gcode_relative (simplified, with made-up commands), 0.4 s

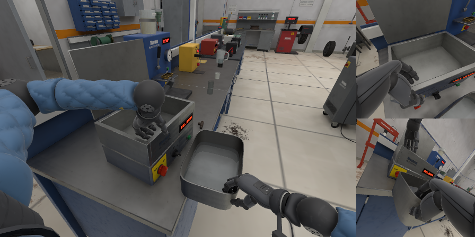R 466 98 74, 2 44 -90, 39 82 41, 11, tips 17 33 123, 25 63 124, 6 57 125, -13 55 121. L 452 380 223, 46 -17 -87, 9 -97 24, 40, tips 17 -19 124, 26 -75 125, 6 -74 124, -15 -75 121. Head 36 32. Camera 114 54 566, 69 49 -53, 58 -81 0

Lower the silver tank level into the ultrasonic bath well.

T1 G91 G1 X0.0 Y0.0 Z0.0 A0.0 B0.0 C0.0 S0.0
T2 G91 G1 X1.3 Y-13.9 Z-9.6 A0.0 B0.0 C0.8 S39.9
